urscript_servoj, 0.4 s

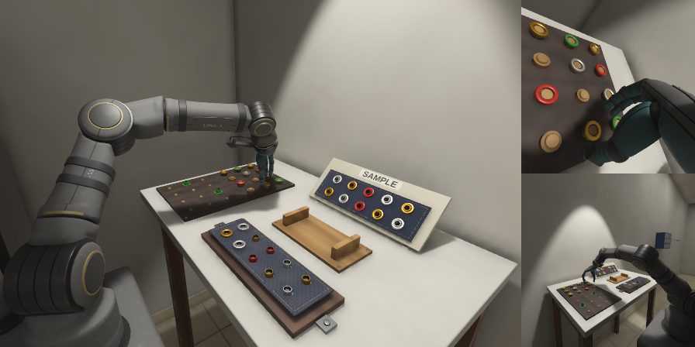R joints -58 45 -74 84 76 65 -65, 564 159 35, -1 0 -100, 77 64 -1, 53, tips 13 7 104, 17 72 105, 3 72 105. Torso joints 380. Base. Camera 106 -458 359, 54 75 -38, 81 -58 0
servoj([-1.0203, 0.7775, -1.2985, 1.4623, 1.3240, 1.1392, -1.1381])
rq_move(87)
set_thumb([0.013, 0.007, 0.104])
set_index([0.017, 0.072, 0.105])
set_middle([0.003, 0.072, 0.105])
set_torso([0.380])
set_base([0.000, 0.000, 0.0000])

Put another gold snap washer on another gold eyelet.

servoj([-1.0179, 0.7813, -1.2872, 1.4813, 1.3359, 1.1229, -1.1591])
rq_move(117)
set_thumb([0.013, 0.014, 0.104])
set_index([0.017, 0.066, 0.105])
set_middle([0.003, 0.066, 0.105])
set_base([0.000, 0.000, 0.0005])
